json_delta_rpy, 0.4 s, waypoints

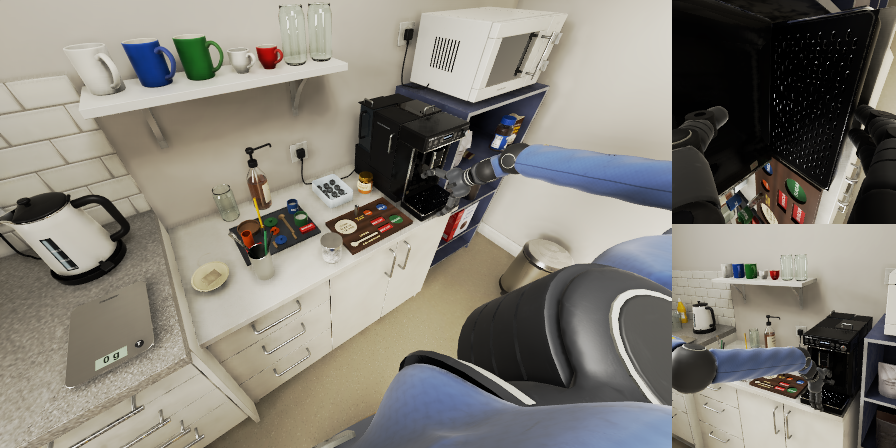R 622 -891 76, 66 -1 -75, -75 2 -66, 150, tips 0 -80 177, 15 93 173, -15 93 173. Base. Head -34 44. Camera 117 -57 745, 60 -41 -69, -57 -82 -1

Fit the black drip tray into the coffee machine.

{"arm": {"position": {"x": 11.5, "y": 0.4, "z": 1.3}, "rotation": {"roll": -0.4, "pitch": -3.7, "yaw": 0.3}, "grip": 0.86, "thumb": {"thumb_x": 0.0, "thumb_y": 0.1, "thumb_z": 0.1}, "index": {"index_x": 0.0, "index_y": -42.6, "index_z": 7.7}, "middle": {"middle_x": 0.0, "middle_y": -42.6, "middle_z": 7.7}}, "head": {"pan": 0.1, "tilt": 0.0}}
